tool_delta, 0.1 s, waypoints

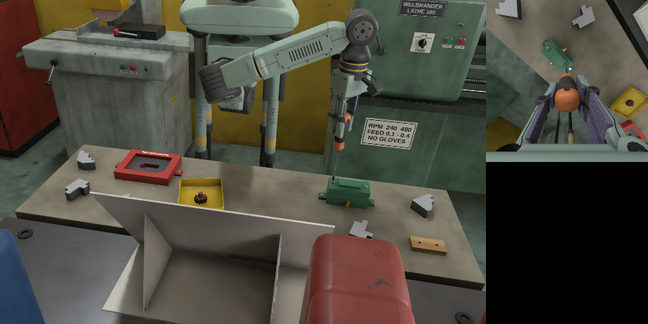R 267 463 911, 0 100 0, -81 0 -59, 31. Base. Camera 1594, 2 54 84, 100 -3 0

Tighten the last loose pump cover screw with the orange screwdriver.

R501501500500500465491 B500500500
